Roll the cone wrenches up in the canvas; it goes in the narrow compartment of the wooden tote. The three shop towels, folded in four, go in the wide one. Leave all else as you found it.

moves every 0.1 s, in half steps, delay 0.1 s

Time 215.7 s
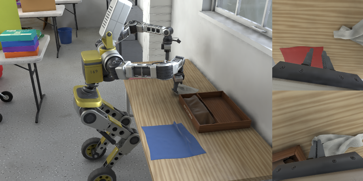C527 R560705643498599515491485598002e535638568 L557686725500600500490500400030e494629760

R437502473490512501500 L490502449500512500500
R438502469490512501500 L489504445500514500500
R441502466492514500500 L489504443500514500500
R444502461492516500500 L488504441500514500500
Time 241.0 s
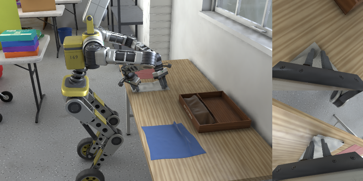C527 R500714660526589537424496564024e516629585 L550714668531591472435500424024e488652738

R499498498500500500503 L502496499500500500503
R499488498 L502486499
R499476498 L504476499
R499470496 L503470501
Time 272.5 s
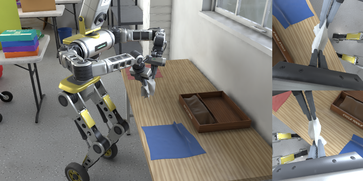C527 R509670588526589538582500443004e433621529 L521670606480594472417500556006e540629692

B502500418
B502500421
B502500424
B502500427
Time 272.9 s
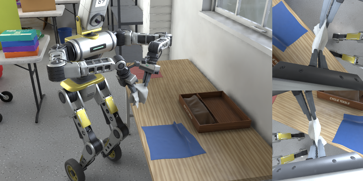C527 R492670569534589530566500425004e405621530 L508670584474594477433500574006e547629663

B502500431
B502500436
B502500442
B501500448
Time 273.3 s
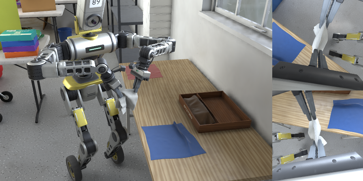C527 R476670557539589523551500414004e383621535 L494670568470594483449500586006e548629638

B501500455
L501500502 B501500461
B501500469
B501500476
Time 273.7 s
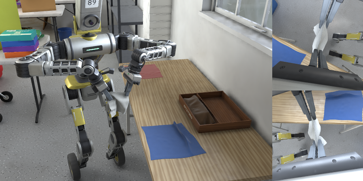C527 R465670551542589518540500408004e370621541 L485670560469594486459500591006e546629624

R503498501 L503500501 B500500484
B500500492
B504500498
R500500500 B515500500
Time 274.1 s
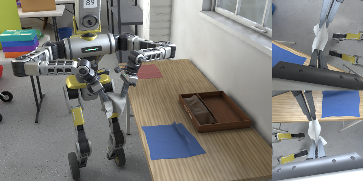C527 R463670550542589517537500407004e367621542 L482669558468594487462500593006e546629620

B529500500
B542500499
B552500499
B559500499
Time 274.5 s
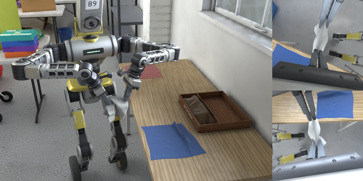C527 R469670535542589517537500407004e373621527 L488670543468594487462500593006e552629604

B562500499
B561500498
B556500499
B548500499
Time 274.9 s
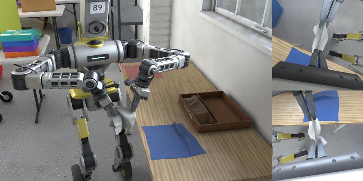C527 R478670511542589517537500407004e383621503 L498670518468594487463500593006e562629580

B536500499
B522500499
B508500501
B501500505
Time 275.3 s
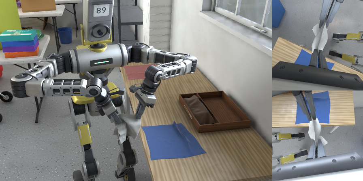C527 R482670500542589517537501407004e387621493 L502670508468594488463500593006e566629569

B499500511
B501500519
B503500527
L503500501 B504500534
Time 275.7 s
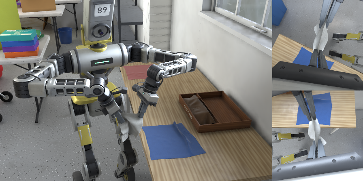C527 R487670502541589519541500409004e392621490 L506670511469594486458500591006e567629576

R502500499 B504500541
B505500548
B505500554
R500500500500498500500 B506500560
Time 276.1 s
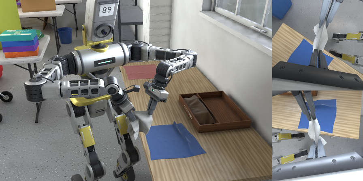C527 R501670507538589525554500416004e409621482 L519670519471594481446500584006e570629591

L501500502 B506500565
B507500570
R501500502 B507501574
B507501577
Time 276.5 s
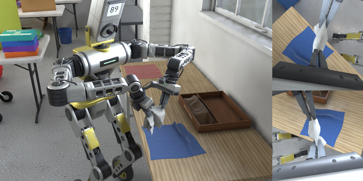C527 R520670518532589532570500429004e435621475 L535670533475594476430500571006e570629615

B507501580
B507500582
B508500584
B508501585
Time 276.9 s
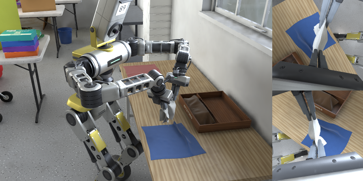C527 R539670536523589539585500448004e467621473 L550670554482594471415500552006e564629642

B508501585
L501500502 B507501584
B507500583
B507500581
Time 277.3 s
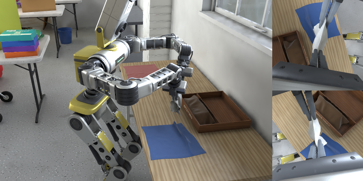C527 R553670559513589544596500471004e500621480 L559670579490594467404500529006e551629668

B508500578
B507501574
B507501570
L500500500 B506501566
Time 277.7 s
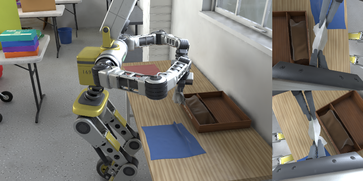C527 R561670581503589545600500493004e526621492 L562670603497594466400500507006e535629687

B505500561
B505500554
R499498498 B504500548
R501500497500500500500 B504500542
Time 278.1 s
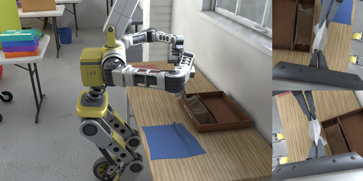C527 R563670599495589545600500510004e544621505 L561670620503594466400500490006e520629699

L500500500 B503500535
B503500528
B502500520
L499500498 B501500513
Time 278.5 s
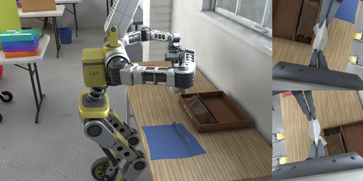C527 R564670608491589544598500518004e552621513 L560670629506594466402500482006e512629704

R499498498 L501500497
hold
hold
hold
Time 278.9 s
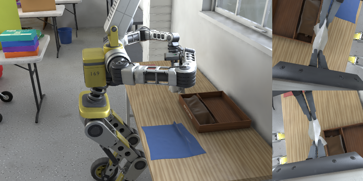C527 R563670609491589544598500519004e553621514 L559670630506594466402500481006e511629704

hold
hold
L500500500
hold
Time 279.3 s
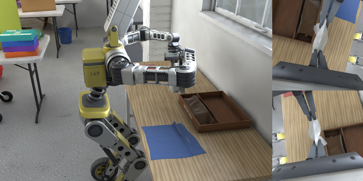C527 R563670609491589544598500519004e553621514 L559670630507594466402500481006e511629704

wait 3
R504500499 L504500499
R530500495502500493500 L530500495502500493500
R557500489502500487500 L558500491502502487500
R571500486503502482500 L573502486503502482500
R573500486503502482500 L574502488503500482500
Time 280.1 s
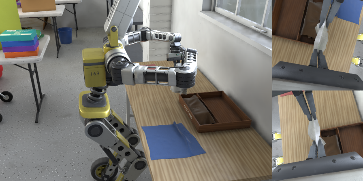C527 R571670607497589545598494519004e553622513 L567670628512594467402506482006e515629700

R573500486503502482500 L572500488503500482500
R573498486503500482500 L574500488503502482500
R571500486505500482500 L574502488503502482500
R569500487505502482500 L572502488503500482500e525494467
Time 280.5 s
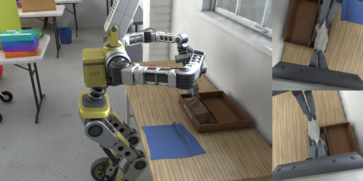C527 R587670604508588547597481518004e553623513 L583670625523592469403519483006e521630693

R568502490503502482500 L569504491503500482500
R566504490503502482500 L567504492505500482500
R563508493504500484500 L565510493504500484500
R561510494504500484500 L561510494504500484500
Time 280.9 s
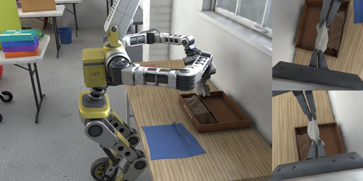C527 R601671602520585549594469516004e553625514 L598671623534589471406531484005e526630686

R558512497503500482500 L558512499503500482500
R556512497503500482500e503506510 L556514499503500482500
R556514497504500484500 L554516500504500484500
R556516497504502484500 L554516500504500484500
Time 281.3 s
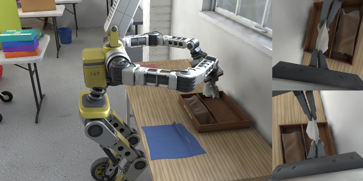C527 R614673602529581551589458516004e554627516 L610673622545585473410542485005e529632680

R554518498503502482500 L554516500503500482500
R552514501503500482500 L554516500503500482500
R554514498502500485500 L554516500504500484500
R550514499502500485500 L551516501502500485500
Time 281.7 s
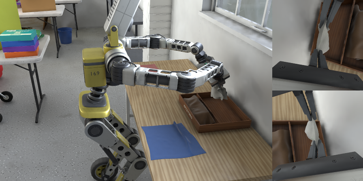C527 R625677601538576553584447514004e555631520 L622677622554580475416553486005e531635673

R531510499 L532510501
R510502499501500496500 L511504501501498496500
R502498499
hold
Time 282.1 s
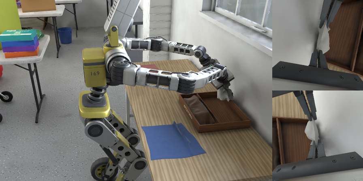C527 R631679601543573553581443514004e555633522 L627679622559577475419557486005e532636671

R500500500
hold
hold
hold
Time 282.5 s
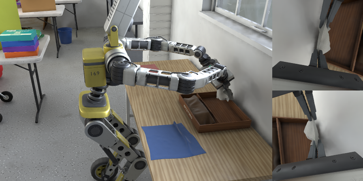C527 R631679601543573553581443514004e555633522 L627679622559577475419558486005e532636671

hold
hold
hold
hold
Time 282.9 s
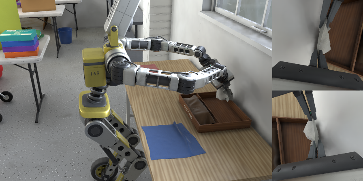C527 R631679601543573553581443514004e555633522 L627679622559577475419558486005e532636671

hold
hold
hold
hold
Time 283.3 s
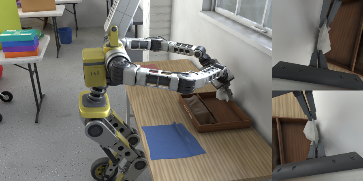C527 R631679601543573553581443514004e555633522 L627679622559577475419558486005e532636671

hold
hold
hold
hold
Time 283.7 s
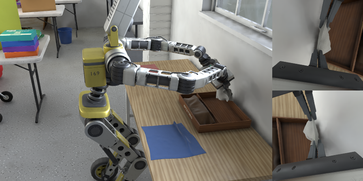C527 R631679601543573553581443514004e555633522 L627679622559577475419558486005e532636671

hold
hold
hold
R494510500497502499500 L494508502504498501500
R490518501494504495500 L490518503508494500500e499494504
